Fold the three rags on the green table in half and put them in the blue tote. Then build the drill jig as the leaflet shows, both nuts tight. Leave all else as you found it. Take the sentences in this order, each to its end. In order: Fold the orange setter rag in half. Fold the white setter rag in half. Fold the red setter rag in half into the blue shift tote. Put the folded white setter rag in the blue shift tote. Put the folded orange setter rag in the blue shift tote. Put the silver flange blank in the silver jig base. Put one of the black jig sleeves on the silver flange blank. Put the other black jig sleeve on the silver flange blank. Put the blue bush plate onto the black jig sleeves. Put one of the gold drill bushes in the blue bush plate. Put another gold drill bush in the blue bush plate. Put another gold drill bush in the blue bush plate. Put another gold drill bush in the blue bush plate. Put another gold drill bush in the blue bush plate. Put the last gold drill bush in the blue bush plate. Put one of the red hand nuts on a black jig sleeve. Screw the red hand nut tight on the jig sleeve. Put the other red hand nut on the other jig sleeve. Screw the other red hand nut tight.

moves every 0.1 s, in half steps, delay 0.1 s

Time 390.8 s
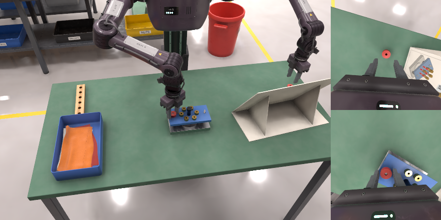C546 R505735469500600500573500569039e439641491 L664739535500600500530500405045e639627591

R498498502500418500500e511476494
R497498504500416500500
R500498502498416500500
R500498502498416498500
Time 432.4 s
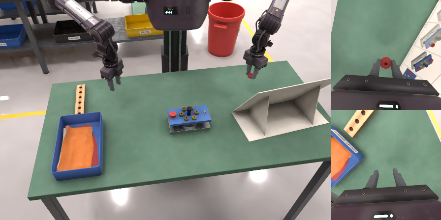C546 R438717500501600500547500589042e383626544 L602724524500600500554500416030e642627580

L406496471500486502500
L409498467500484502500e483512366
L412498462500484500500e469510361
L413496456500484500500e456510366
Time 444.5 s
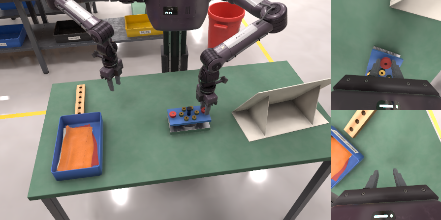C546 R437717500501600500547499589042e383626544 L542735475500600500532500405030e602631500

L502500502500570500500e487482493
L502500502502570500500
L502500502502570500500
L502500502500568500500
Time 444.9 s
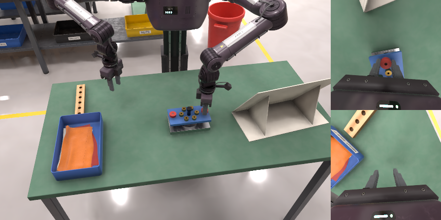C546 R437717500501600500547499589042e383626544 L542735475500600500479500402030e601627499

L502500502500568500500e489484496
L502500502500566500500
L502500502500540500500
hold
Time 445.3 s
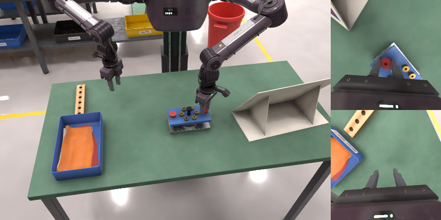C546 R437717500501600500547500588042e383627544 L542735475500600500433500425030e599624498

L502500502500502500500
hold
hold
L502500502502500500510
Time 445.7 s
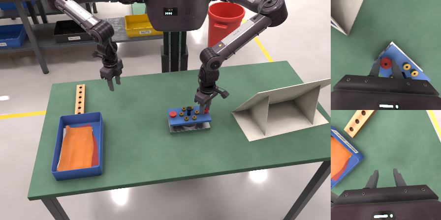C546 R437717500501600500547500589042e383627544 L542735475500600500429500430030e599623498

L502500502500500500509
L502500502500500500500
hold
L502498500
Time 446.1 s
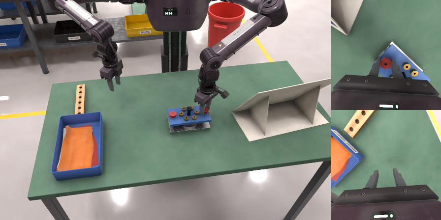C546 R437717500501600500547499589042e383627544 L542735475500600500429500430038e599623498

hold
L502498502500494500500
L502500502500466500500
L502500502500434500500
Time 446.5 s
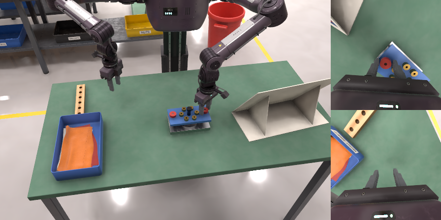C546 R437717500501600500547499589042e383627544 L542735474500600501430501428039e599624498

L504500503500420500500
L504498501498418500500e509518504
L502498502498420500500
L500498502500420500500
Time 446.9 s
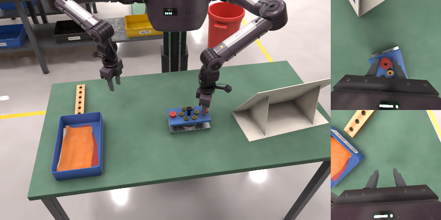C546 R437717500501600500547499589042e383627544 L542735474500600500479500402039e601628499

L502500502500418500500
L502500502500418500500e505514503
L502500502500420500500
L502498502500420500500
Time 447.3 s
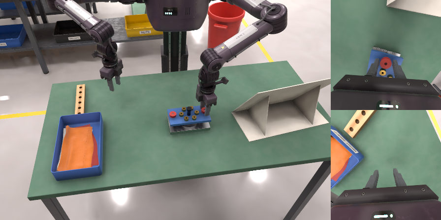C546 R437717500501600500547499589042e383627544 L542735474500600500540500408039e603632500

L504498503500418500500
L504500503500424500500
L502500502500454500500
hold
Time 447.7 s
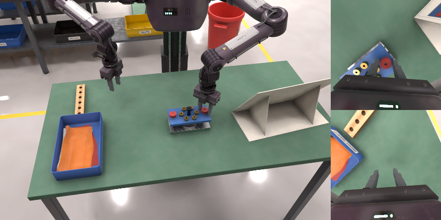C546 R437717500501600500547499589042e383627544 L542735474500600501585500447039e604637501

hold
L502498502500500500461
hold
hold
hold
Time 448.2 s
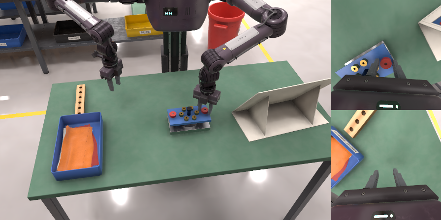C546 R437717500501600500547499589042e383627544 L542735474500600501589500453039e604637501

hold
hold
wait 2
L502500502500530500500e491488494
L502500502500560500500
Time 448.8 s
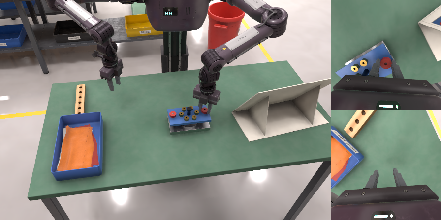C546 R437717500501600500547499589042e383627544 L542735474500600501588500453031e604637501

L502500502500570500500
L502500502500570500500
L502500502500570502500e491482494
L502500502500568502500
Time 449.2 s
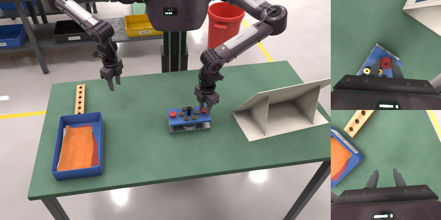C546 R437717500501600500547499589042e383627544 L542735475500600501556500417031e603634500

L502500502500568500500
L502500502500570500500
L502500502500570502500
L502500502500570500500
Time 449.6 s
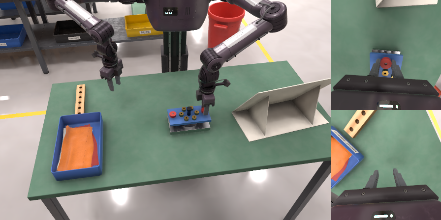C546 R437717500501600500547499589042e383627544 L542735475500600500506500400031e602630499

L502500500500570500500e489478494
L502500500500570502500
L502500500500568500500
L502500500500564500500
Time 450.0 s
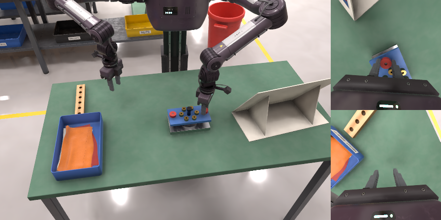C546 R437717500501600500547499589042e383626544 L542735475500600500454500411031e600626499

L502500500500540500500
L502500500500514500500
hold
hold
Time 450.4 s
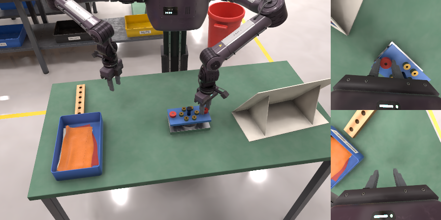C546 R437717500501600500547499589042e383626544 L542735475500600500428500430031e599624498

L502500500500498500510
L502500500500498500508
hold
hold
L502498502500494500500
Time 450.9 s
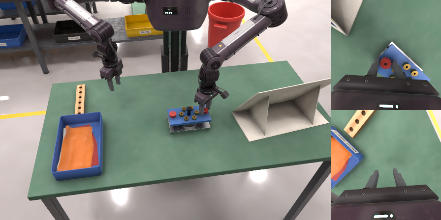C546 R437717500501600500547499589042e383626544 L542735474500600500429500430041e599624498

L501498504500464500500
L503498505500434500500e508512502
Re501502496 L504500503500422500500
L502500502500418500500
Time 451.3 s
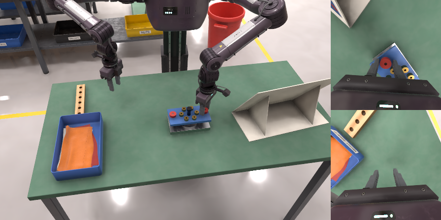C546 R437717500501600500547499589042e383626544 L542735474500600500449500414039e600626499

L502500502500418500500e506518501
L502498500500418500500
L502498502500418500500
L502498502500418500500
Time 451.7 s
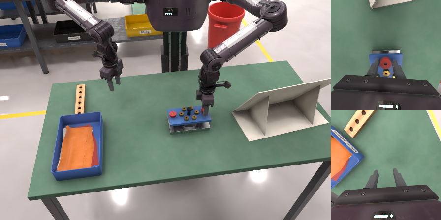C546 R437717500501600500547500588042e383627545 L542735474500600501510501400039e602630500

L504500503500420500500
L502500502500420500500e502518502
L502500502500418498500
L502500502500424498500
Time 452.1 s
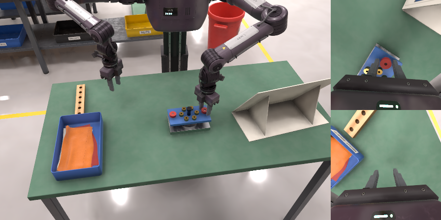C546 R437717500501600500547500589042e383627544 L542735475500600501566501425039e604635501

L502498502500454500500
L502498502498484500500
hold
L502500502500500500461
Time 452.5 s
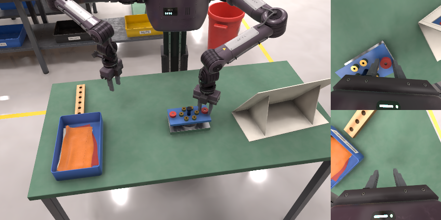C546 R437717500501600500547499589042e383627544 L542735474500600500589500454039e604637501

hold
hold
L502498502
hold
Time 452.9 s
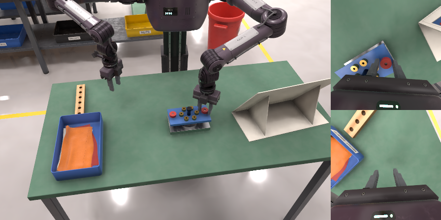C546 R437717500501600500547499589042e383627544 L542735474500600500589500454038e604637501

hold
hold
hold
L502498502500530502500e498488498
L502498502500560502500
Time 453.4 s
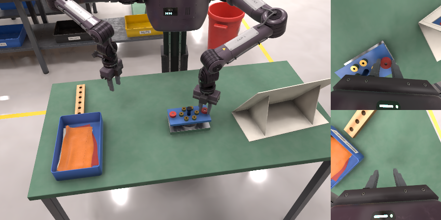C546 R437717500501600500547499589042e383627544 L542735474500600500589500454029e604637501

L502498502500570500500
L502498502500570502500
L502498502500570502500e491480494
L502498502500566500500
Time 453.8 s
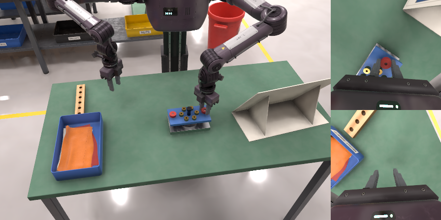C546 R437717500501600500547499589042e383627544 L542735474500600500556500417029e603634500

L504498503502550500500
L504498503502532500500
L504498503500524500500
L502498502500524500500
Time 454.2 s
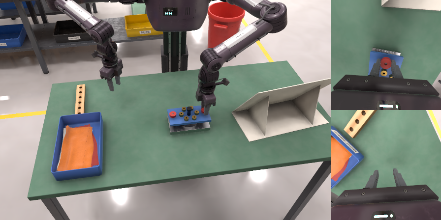C546 R437717500501600500547499589042e383627544 L542735475500600500521500402029e602631500

L502498502500524500500
L502498502500522500500
L502498502502522500500
L504498501502524500500
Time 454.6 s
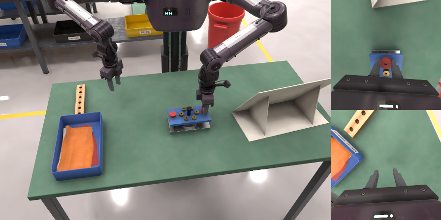C546 R437717500501600500547499589042e383627544 L542735475500600500503500400029e602630499

L504498501500524500500
L504498501500522500500
L502498500502522500500
L502498500500524500500
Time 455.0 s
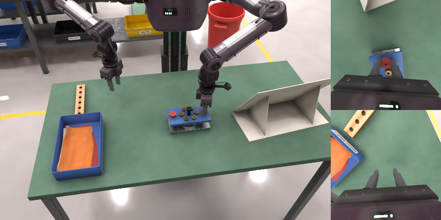C546 R437717500501600500547499589042e383627544 L542735475500600500485500401029e601629499

L502498500500524500500
L502498500500522500500e495490497
L504498501500522500500
L502498500500524500500
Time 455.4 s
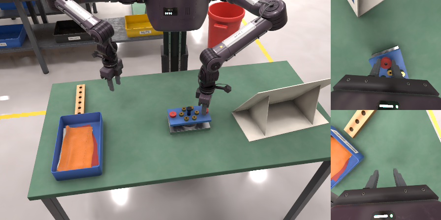C546 R437717500501600500547499589042e383627544 L542735475500600500468500405029e601628499

L502498500500524500500
L502498500502526500500
L502498500502542500500
L502498500500556500500e491482496
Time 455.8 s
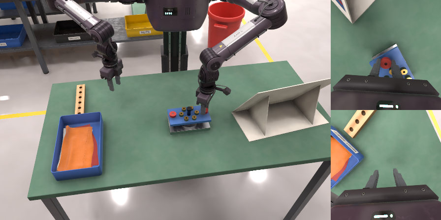C546 R437717500501600500547500589042e383627544 L542735475500600500450500413029e600626499

L502498500500540500500
hold
hold
L502498500500500500510
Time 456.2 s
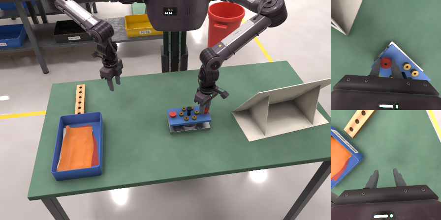C546 R437717500501600500547499589042e383627544 L542735475500600500429500430029e599624498

hold
hold
hold
hold
hold
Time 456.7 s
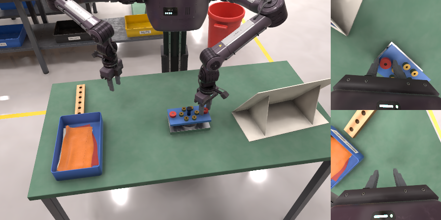C546 R437717500501600500547499589042e383627544 L542735474500600500428500430039e599624498

L501498504500494500500
L501500504500464500500
L504500503500434500500
L504500501500420500500
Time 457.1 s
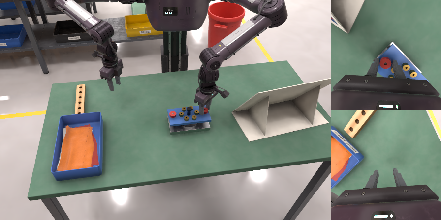C546 R437717500501600500547499589042e383627544 L542735474500600500437500422039e599625498

L502498502500418500500e506516501
L502498502500418500500
L502500502500420500500
L504500503500420500500
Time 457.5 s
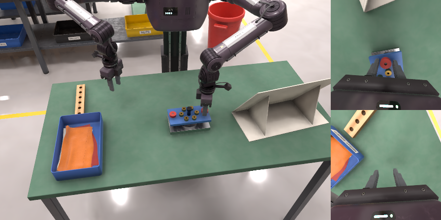C546 R437717500501600500547499589042e383627544 L542735474500600500494500400039e602629499

L502498502500418500500e505514503
L502498502498418500500
L502500502500420500500
L502500502500418500500
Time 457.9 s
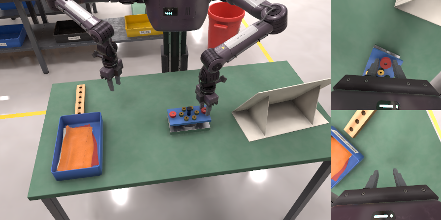C546 R437717500501600500547499589042e383627544 L542735474500600500553500415039e603633500

L502500500500424500500
L502498502500454500500
L502498502500484500500
L502498502
